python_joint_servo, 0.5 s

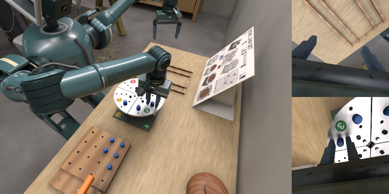R joints 120 14 -110 84 -60 83 -28, 470 -30 121, 0 0 -100, -100 0 0, 25. L joints 149 65 -125 105 -63 104 158, 381 349 203, 0 1 -100, -84 -54 -1, 106. Torso joints 256. Base. Camera 592 -429 617, -24 62 -75, 91 40 5
right.servo_j([2.091, 0.247, -1.914, 1.462, -1.043, 1.451, -0.480])
right.gripper.move(0.025)
left.servo_j([2.602, 1.130, -2.178, 1.830, -1.107, 1.815, 2.763])
left.gripper.move(0.106)
torso.move(0.256)
base.move(0.000, 0.000, 0.000)

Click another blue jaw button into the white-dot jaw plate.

right.servo_j([2.128, 0.276, -1.891, 1.460, -1.023, 1.499, -0.496])
left.servo_j([2.601, 1.129, -2.178, 1.830, -1.107, 1.814, 2.764])
